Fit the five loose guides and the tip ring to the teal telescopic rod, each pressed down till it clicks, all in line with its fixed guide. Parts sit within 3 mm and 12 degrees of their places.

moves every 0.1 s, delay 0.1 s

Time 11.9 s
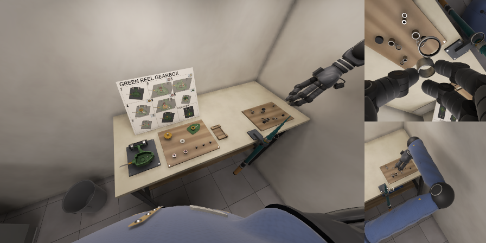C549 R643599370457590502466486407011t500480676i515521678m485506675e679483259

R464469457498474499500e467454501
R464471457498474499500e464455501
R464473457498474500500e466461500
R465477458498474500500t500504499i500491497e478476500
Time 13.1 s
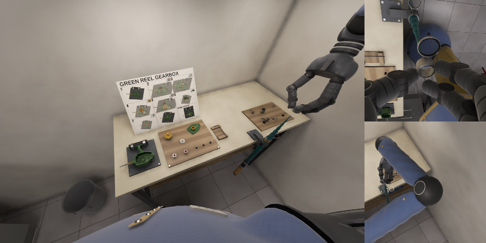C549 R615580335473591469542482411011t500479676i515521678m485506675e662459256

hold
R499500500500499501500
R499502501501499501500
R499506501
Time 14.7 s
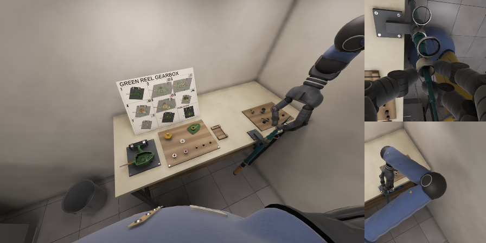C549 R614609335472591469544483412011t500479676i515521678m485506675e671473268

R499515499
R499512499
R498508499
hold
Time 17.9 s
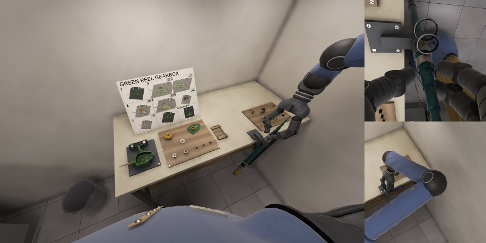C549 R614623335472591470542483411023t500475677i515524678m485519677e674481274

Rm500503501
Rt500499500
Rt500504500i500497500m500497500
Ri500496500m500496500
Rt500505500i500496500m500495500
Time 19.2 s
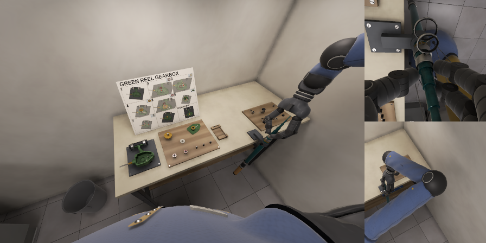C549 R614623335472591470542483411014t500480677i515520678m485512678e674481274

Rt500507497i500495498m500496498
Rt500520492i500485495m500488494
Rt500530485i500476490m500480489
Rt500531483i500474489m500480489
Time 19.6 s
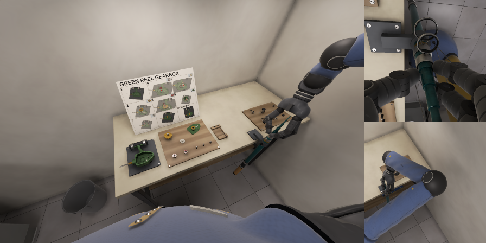C549 R614623335472591470542483411007t500483676i515519678m485505676e674481274

R500500498t500530483i500472488m500488493
R500503498m500492496
R500506498t500529484m500490494
R501509498
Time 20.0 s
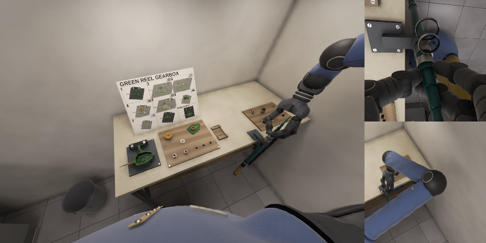C549 R614623335472591470542483411000t500485675i515519677m485496671e675481275

R501513498t500529484i500473489
R501516497
R501517497
R502519497
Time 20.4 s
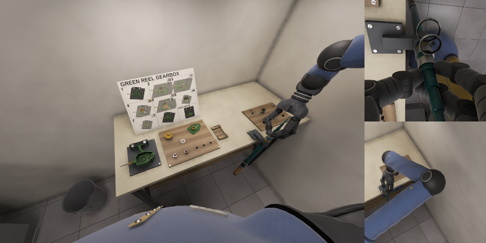C549 R615624336473591470542483411000t500487673i515521677m485496671e675482277

hold
R500500500500500500500
hold
hold
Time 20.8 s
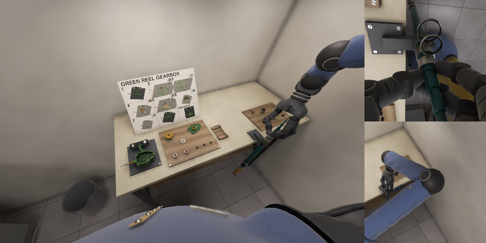C549 R615624337474591469542482411000t500488673i515521677m485497671e674481278

hold
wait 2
R500501499
R499500499t500526485
R499499498t500525485m500490494
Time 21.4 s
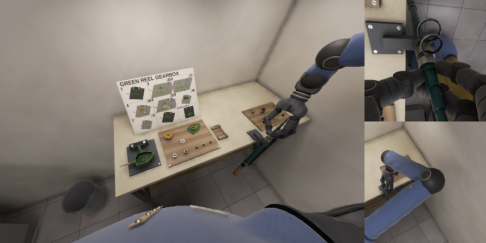C549 R614624336474591469542482411000t500488674i515522678m485497672e673481278

R498498498t500524485m500491494
Rt500517492i500480494m500494497
R499499499501500502500t500504498i500495499m500499500
R499499499501501503500t500499500i500501500m500502501
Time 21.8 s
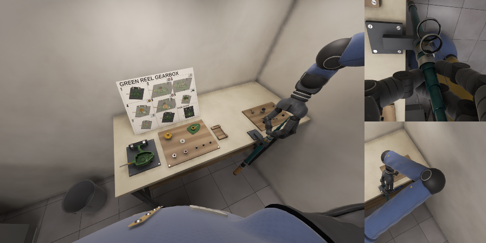C549 R614624336474591469542482411000t500488674i515522678m485497671e673480277

Rt500498500i500502500m500503500
Rt500497500i500503500m500504500
Rt500495500i500505500m500509501
Rt500493501i500506500m500523505
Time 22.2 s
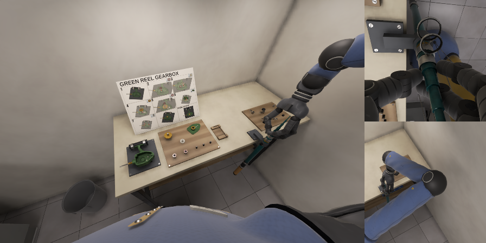C549 R614624336472591470542484411004t500485674i515524678m485499671e674482275

Rt500493502i500506500m500527506
Rt500495502i500501500m500518505
R499499498t500496501i500497500m500507502
Ri500494500
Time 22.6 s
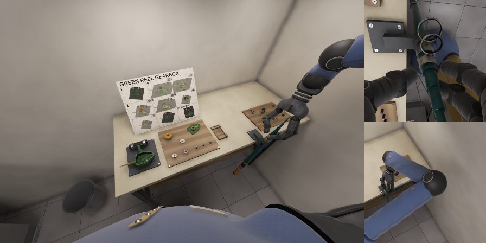C549 R614624336471591470542484411027t500477676i515530678m485523677e675482275

Ri500495500
hold
hold
R501496498
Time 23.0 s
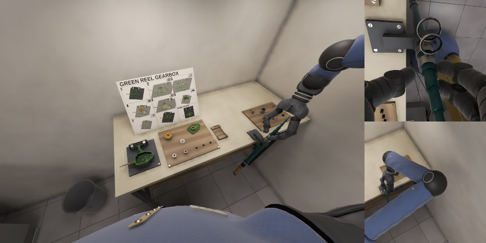C549 R614624336471591470542484411027t500475676i515525678m485524678e675482275

R502495497500499499500i500498500
R501495497i500499500
hold
R499499499
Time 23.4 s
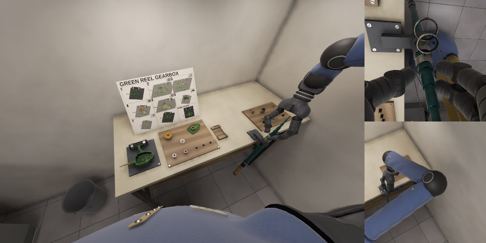C549 R615623335472591470542483411026t500475676i515524678m485524678e674481274

hold
hold
hold
Rt500504500i500495500m500496500
R499499499499501500500
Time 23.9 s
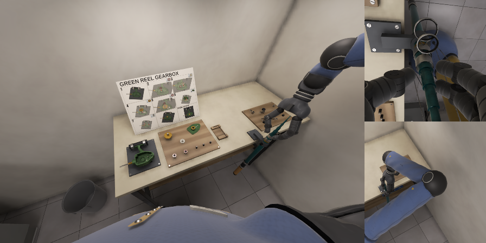C549 R615623335472591470542483411026t500475676i515524678m485524678e674481274

R499501499i500495500m500496500
R499504499t500504500i500495500m500496500
R499506499t500504500i500499500m500496500
R499508499t500499501m500496501
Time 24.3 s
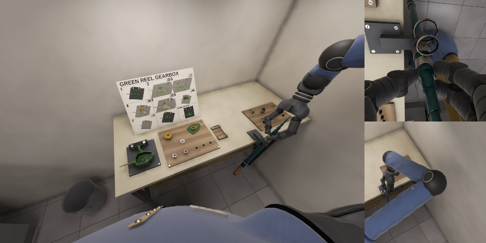C549 R615624335472591469542482411017t500479676i515520678m485519678e674482275

R499510498i500499499m500496500
R499511498m500495500
R499508499m500494500
R498505499i500499500
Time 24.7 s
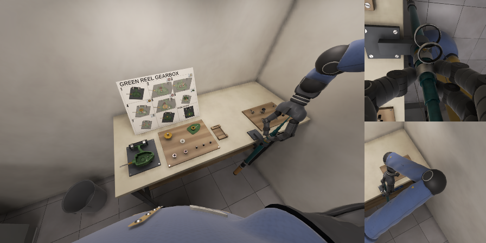C549 R615628335472591469542482411017t500477677i515521678m485514678e675484277

R498502499m500495500
Rt500502499m500499499
Rt500515494i500489496m500491495
Rt500527488i500479492m500482491
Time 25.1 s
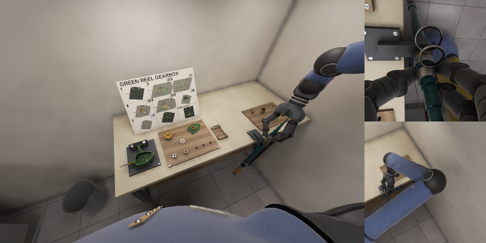C549 R614630335472591469542482411015t500478677i515521678m485510678e675485278

Rt500523490i500481493m500484493
Rt500506498i500494499m500498500
Rt500496501i500501501m500506503
R500498499t500495501i500503500m500507502
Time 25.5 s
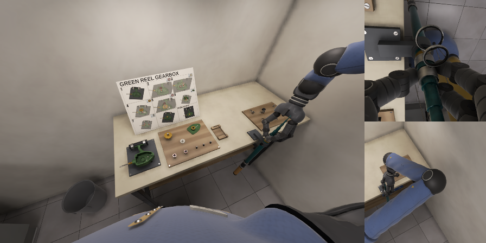C549 R614630335472591469542483411010t500480676i515521678m485505676e675485278

Rt500494500i500504500m500508501
Rt500494500i500505500m500507500
Ri500503500m500514500
Rt500500501i500499500m500511501
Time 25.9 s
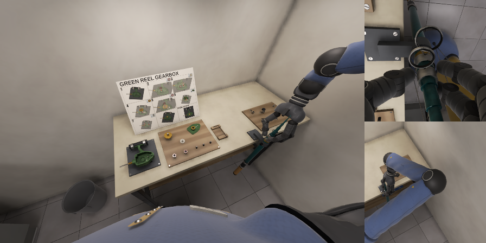C549 R615630335472591469542483411024t500473677i515526679m485514677e675485278

Rt500502500
hold
Rm500501500
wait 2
R499495499501494502500m500501500
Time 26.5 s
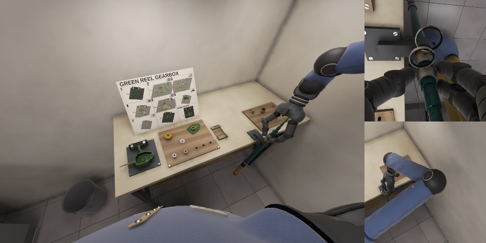C549 R614630335472591469542483411027t500475677i515524678m485524678e675485278

R499491499501489503500
R499489499500487503500
R499490499500487503500
R499490499500487503500
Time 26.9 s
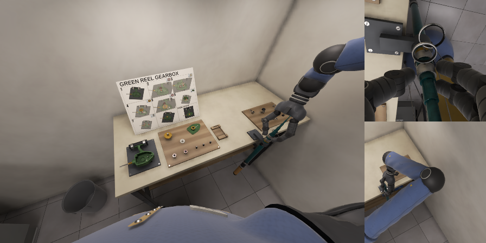C549 R614627335473590466553485417027t500475677i515524678m485524678e672481280

R500491499501488503500
R499496499500492502500
R499500499
R499501499500500500500
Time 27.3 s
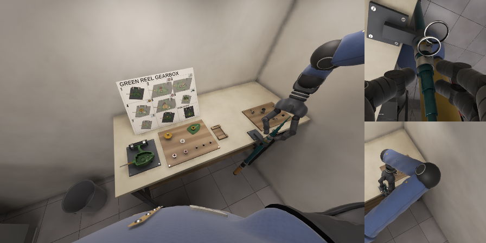C549 R615624335475589462567487427027t500475677i515524678m485524678e668477283

hold
hold
R499499499
Rt500505500i500495500m500495500
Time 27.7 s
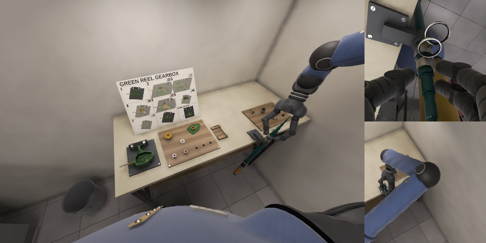C549 R615625335475589462567488427027t500475677i515524678m485524678e668477284

Ri500494500m500494500
Rt500505500i500494500
Rt500501500i500499500m500494500
Ri500500499m500494500
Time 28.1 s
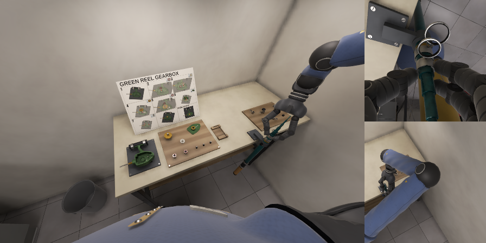C549 R615625335475589462567487427019t500478677i515521679m485519678e668477284

Rm500494500
Rt500500499i500499499m500494499
Rm500494500
Rm500495500
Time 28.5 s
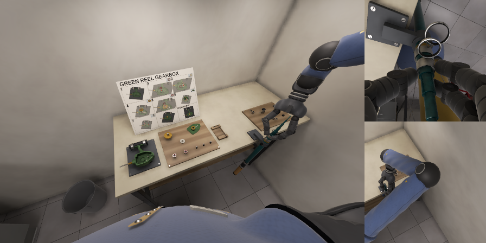C549 R615625335475589462567487427017t500478677i515522678m485512678e668477284

Rm500495500
Rt500503499i500497499m500499499
Rt500506498i500495498m500498498
Rt500508498i500493498m500498498
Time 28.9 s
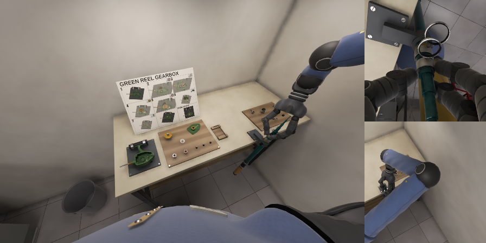C549 R615625335475589462567487427014t500478676i515522678m485508678e668477284

hold
Ri500493498m500498499
Ri500492498
Rt500506498
R499499499500501500500
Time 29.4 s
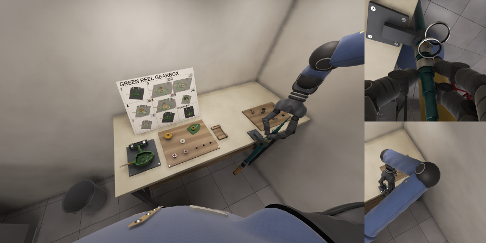C549 R615625335475589462567487427011t500480676i515521678m485505676e668477284

R499499499500505499500
R500499499500510499500
R500499499500513499500
R499499499499513499500
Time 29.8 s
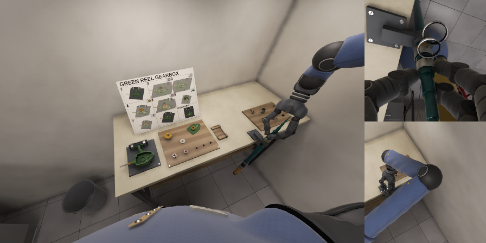C549 R615625335472589464559487420011t500480676i515521678m485505676e670479281

R499499499499513499500
R499499500499512499500
R499499499500508499500
R499499499
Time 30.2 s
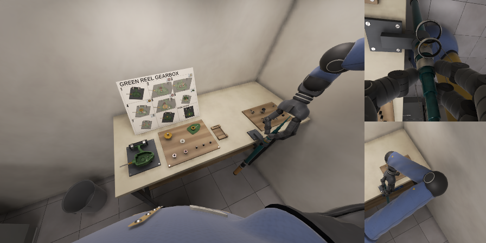C549 R615625335468589468545485412011t500480676i515521678m485505676e676484275

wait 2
R499499499t500505498i500494498
R499500499t500502499i500498499
Rt500499500i500501500m500501500
R499499499t500497500i500502500m500503500
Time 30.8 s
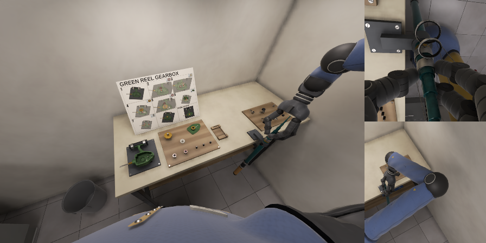C549 R615625335467589469543485411011t500480676i515522678m485505676e677485274

R499496499t500496500i500503500m500504500
R500493499t500495500i500504500m500505500
R500492499t500497500i500503500m500506501
R499492499t500500501i500499500m500513502
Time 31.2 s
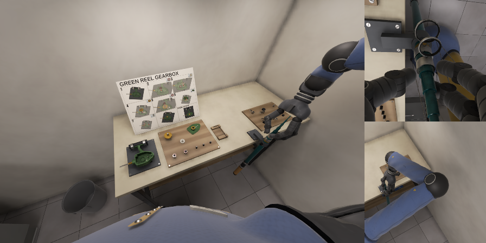C549 R615624335467589469543485411020t500475676i515525678m485509676e677484273

Rm500512502
Rt500501500
Rm500505501
hold
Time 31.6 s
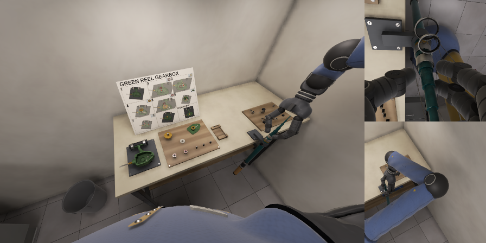C549 R615623335467589469543485411025t500476677i515524678m485522678e676484272

hold
R499499499m500501500
hold
hold
R499499499
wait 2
Rt500504500i500495500m500495500
Ri500494500
Rt500504500i500494500m500495500
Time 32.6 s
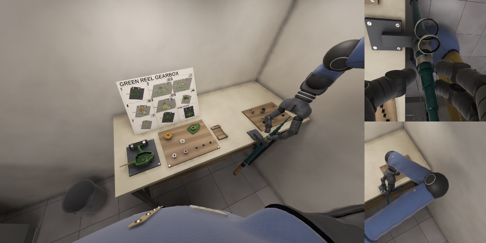C549 R615623335467589469543485411022t500477676i515522678m485522678e676484272

Rt500504501i500494500m500495500
Rt500504501i500499500m500495500
Rt500499500m500495500
Rt500499499i500500499m500494500
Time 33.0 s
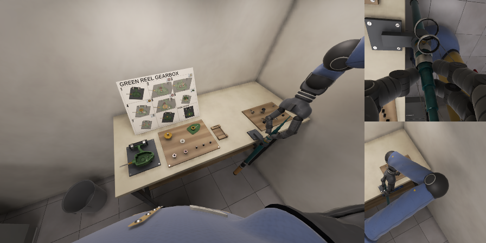C549 R615623335467589469543485411014t500481677i515519679m485516678e676484272

Rm500494500
Rm500494500
Rt500501500i500498500m500499500
Rt500513495i500488496m500492496
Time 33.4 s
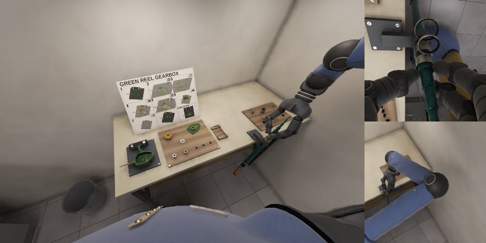C549 R615623335467589469543485411012t500480676i515520678m485509678e676484272

Rt500525488i500479491m500483490
R499499499t500533482i500472487m500477487
R499501499t500531483m500483491
R500503499i500471487m500489495
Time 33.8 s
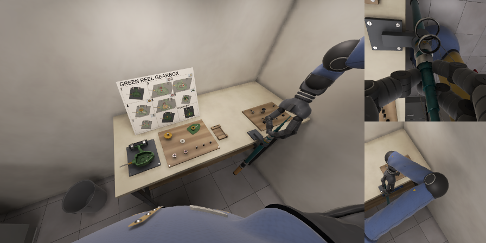C549 R615623335467589469543485411001t500484675i515518678m485498672e677484273

R500506499
R500510499
R500514498i500472488m500488493
R501517498
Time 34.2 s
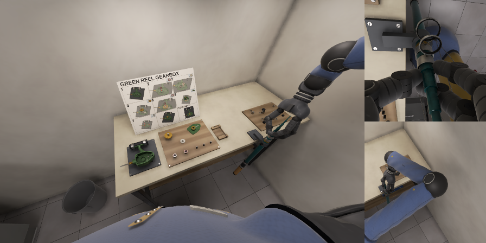C549 R615624336468590469543485411000t500486674i515519677m485498672e677484275

R501519498
R501520497
hold
R502516496
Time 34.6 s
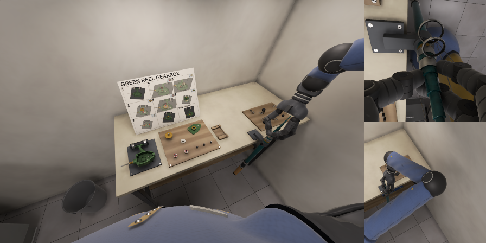C549 R615626337468590469543485411000t500489671i515524679m485498672e677485277

Rt500524488
hold
R502514496t500519492i500473491m500491496
R502508496t500506498i500490498m500497499
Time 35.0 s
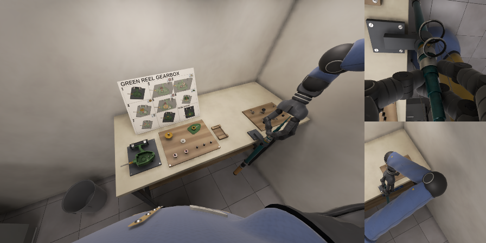C549 R615626337468590470543485411000t500489671i515525679m485498672e678485276

R502501496t500499500i500501500m500501500
R502499496t500498500i500502500m500502500
R502496496t500498500i500503500m500504500
R502484497t500497500i500504500m500505501
